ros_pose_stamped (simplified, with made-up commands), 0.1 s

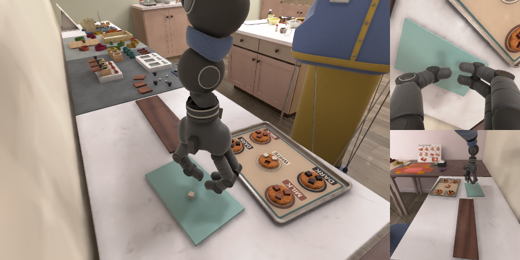R 902 -73 834, -1 1 -100, -19 98 1, 12, tips 0 -18 159, 15 17 160, -15 16 160. Camera 1164 145 1219, -60 -55 -58, -66 75 -5
pose: {position: {x: 0.9017, y: -0.0727, z: 0.8335}, orientation: {x: 0.098, y: -0.995, z: -0.005, w: 0.005}}
gripper: {position: 0.0120}
thumb: {thumb_x: 0.0000, thumb_y: -0.0180, thumb_z: 0.1588}
index: {index_x: 0.0152, index_y: 0.0169, index_z: 0.1603}
middle: {middle_x: -0.0152, middle_y: 0.0161, middle_z: 0.1599}

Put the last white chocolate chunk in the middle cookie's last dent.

pose: {position: {x: 0.9328, y: -0.0876, z: 0.8275}, orientation: {x: 0.078, y: -0.997, z: -0.003, w: 0.002}}
gripper: {position: 0.0118}
thumb: {thumb_x: 0.0000, thumb_y: -0.0188, thumb_z: 0.1585}
index: {index_x: 0.0152, index_y: 0.0170, index_z: 0.1603}
middle: {middle_x: -0.0152, middle_y: 0.0163, middle_z: 0.1601}
